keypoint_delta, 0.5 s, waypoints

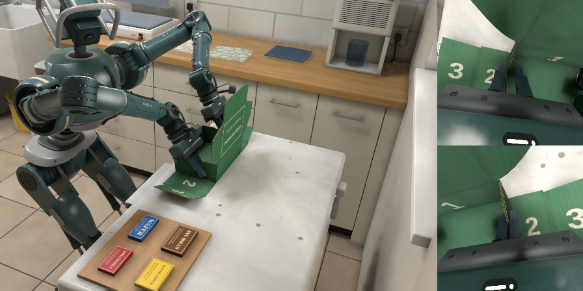R -12 720 1080, 55 80 -25, -42 0 -91, 2. L 68 685 1274, 49 84 -23, -42 0 -91, 21. Base. Camera 748, 3 50 87, 100 -5 0

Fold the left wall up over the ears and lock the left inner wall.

R500504500499498495503498503 L561457606440499463428516433 B500500500
